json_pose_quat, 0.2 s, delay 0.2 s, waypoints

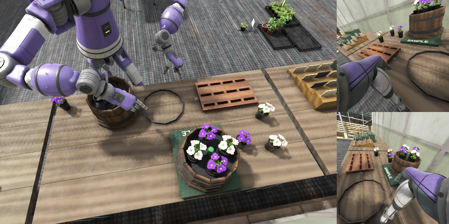R 469 -202 202, -7 37 -93, 98 19 0, 71, tips 15 -12 123, 16 104 124, 6 43 74, -10 40 66. L 414 125 72, 8 -31 -95, -97 -25 0, 71, tips 15 12 123, 16 -104 124, 6 -44 74, -10 -40 66. Base. Camera 876 -415 838, -36 37 -86, 75 66 -3
{"right": {"position": [0.469, -0.202, 0.202], "rotation": [0.148, -0.626, -0.756, -0.122], "gripper": 0.071, "thumb": [0.015, -0.012, 0.123], "index": [0.016, 0.104, 0.124], "middle": [0.006, 0.043, 0.074], "ring": [-0.010, 0.040, 0.066]}, "left": {"position": [0.414, 0.125, 0.072], "rotation": [0.099, 0.779, -0.606, 0.126], "gripper": 0.071, "thumb": [0.015, 0.012, 0.123], "index": [0.016, -0.104, 0.124], "middle": [0.006, -0.044, 0.074], "ring": [-0.010, -0.040, 0.066]}, "base": [0.000, 0.000, 0.000]}

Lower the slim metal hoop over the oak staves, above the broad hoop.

{"right": {"position": [0.469, -0.203, 0.202], "rotation": [0.149, -0.626, -0.755, -0.123], "index": [0.016, 0.105, 0.124], "middle": [0.006, 0.043, 0.075]}, "left": {"position": [0.414, 0.124, 0.071], "rotation": [0.101, 0.777, -0.608, 0.128], "gripper": 0.072, "index": [0.015, -0.106, 0.124]}, "base": [0.013, -0.022, 0.176]}
